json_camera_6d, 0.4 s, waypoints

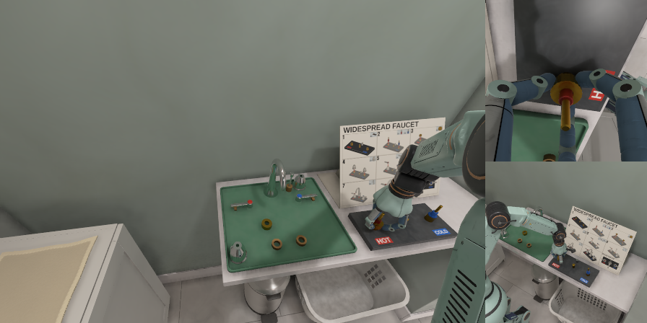R 431 197 643, 0 77 63, -18 62 -76, 28, tips 0 -22 146, 20 9 145, -18 13 145. Base. Camera 604, 0 -78 -63
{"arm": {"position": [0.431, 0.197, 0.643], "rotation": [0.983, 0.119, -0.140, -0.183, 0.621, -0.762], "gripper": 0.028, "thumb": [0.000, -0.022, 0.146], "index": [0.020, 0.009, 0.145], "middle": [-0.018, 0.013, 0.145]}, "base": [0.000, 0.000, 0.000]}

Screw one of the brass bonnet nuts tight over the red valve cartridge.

{"arm": {"position": [0.431, 0.197, 0.644], "rotation": [0.976, 0.139, -0.170, -0.219, 0.616, -0.756], "gripper": 0.013, "thumb": [0.000, -0.003, 0.136], "index": [-0.006, -0.001, 0.131], "middle": [0.002, -0.006, 0.132]}, "base": [0.000, 0.000, 0.000]}
